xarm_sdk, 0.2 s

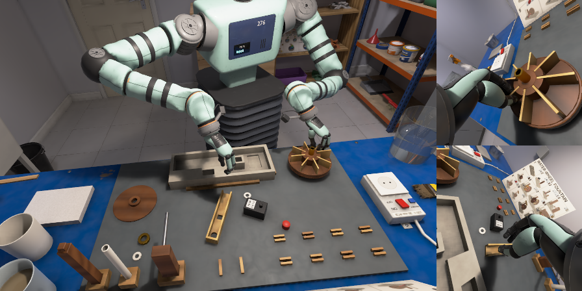R 429 -279 133, 0 0 -100, 98 18 0, 16, tips 12 25 105, 17 54 106, 3 53 105. L 444 66 69, 6 1 -100, -92 -39 -6, 0, tips 12 -34 104, 18 -46 105, 3 -46 105. Base. Camera 887 -469 650, -71 27 -66, 41 91 -7
right.set_servo_cartesian([429.0, -278.8, 133.1, 179.9, -0.1, 100.2])
right.set_gripper_position(172)
right.move_thumb(12.4, 24.8, 104.7)
right.move_index(17.4, 53.9, 105.5)
right.move_middle(3.2, 53.4, 105.2)
left.set_servo_cartesian([444.4, 65.6, 68.9, -176.7, -0.6, -67.2])
left.set_gripper_position(0)
left.move_thumb(12.2, -34.0, 104.3)
left.move_index(17.5, -45.8, 105.3)
left.move_middle(3.2, -46.1, 104.8)
base.move(0.0, 0.0, 0.0)

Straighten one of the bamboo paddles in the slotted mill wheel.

right.set_servo_cartesian([429.3, -278.4, 133.2, 179.9, -0.1, 100.2])
right.set_gripper_position(174)
right.move_thumb(12.4, 24.5, 104.8)
right.move_index(17.3, 53.3, 105.5)
right.move_middle(3.3, 53.5, 105.1)
left.set_servo_cartesian([444.6, 65.7, 67.9, -176.8, -0.5, -67.2])
left.move_thumb(12.2, -34.9, 103.8)
left.move_index(17.6, -45.3, 104.8)
left.move_middle(3.1, -46.1, 104.3)
